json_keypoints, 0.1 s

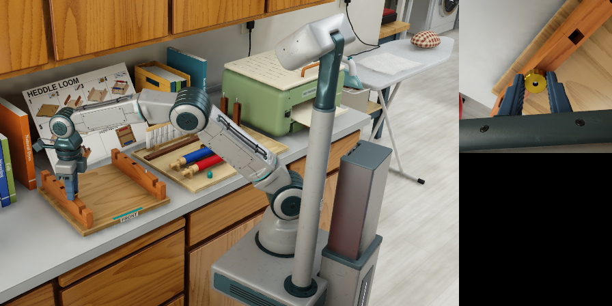R 591 316 92, 0 0 -100, 50 -87 0, 27. Base. Camera -546 1293 1017, 47 -75 -47, -83 -55 5
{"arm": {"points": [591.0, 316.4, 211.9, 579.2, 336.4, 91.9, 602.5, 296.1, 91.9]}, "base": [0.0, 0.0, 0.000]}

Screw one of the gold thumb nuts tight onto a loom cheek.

{"arm": {"points": [590.2, 316.2, 211.8, 585.0, 324.6, 91.7, 595.2, 307.1, 91.8]}}
